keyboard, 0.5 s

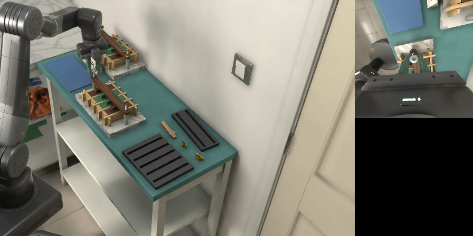R -257 1101 1507, 0 100 0, 86 0 50, 24. Base. Camera 1234, 5 66 75, 100 -7 0

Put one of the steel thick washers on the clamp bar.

> a1 f1 s1 x6
